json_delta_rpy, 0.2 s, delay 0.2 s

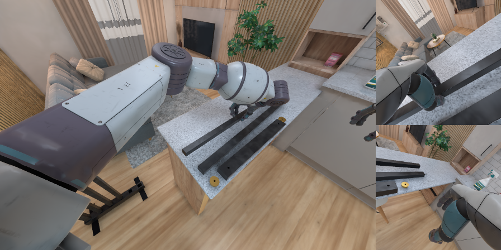R 803 -549 1000, 0 -1 -100, 100 0 0, 75, tips 22 10 153, 30 105 155, 6 106 155. L 840 -70 891, 0 1 -100, -53 -85 -1, 24, tips 22 -36 153, 30 -79 155, 6 -80 154. Base. Head 20 46. Camera 212 27 1394, 65 24 -72, 34 -94 0

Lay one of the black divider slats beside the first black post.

{"left": {"position": {"x": 1.3, "y": -2.7, "z": -18.0}, "rotation": {"roll": 0.0, "pitch": 0.4, "yaw": 0.0}, "grip": 0.07}}
